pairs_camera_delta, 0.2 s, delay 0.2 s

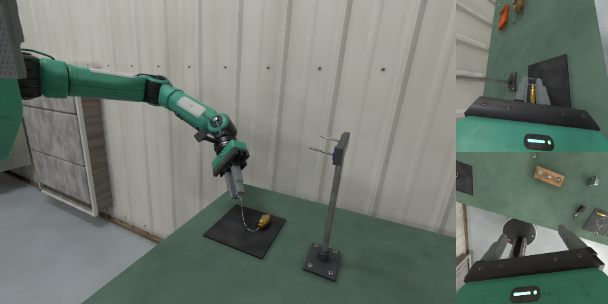R -184 -55 146, -3 95 30, -3 30 -95, 110. L 22 97 606, 18 79 -58, -52 58 63, 16. Base. Camera 1217, 3 -95 -30

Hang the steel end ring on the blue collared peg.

R: position x=+0 y=+0 z=+0 | L: position x=+17 y=-10 z=-11 rotation rx=-17.1 ry=-19.5 rz=+4.1 grip=-8 | base forward=+0 left=+0 turn_left=+0.0
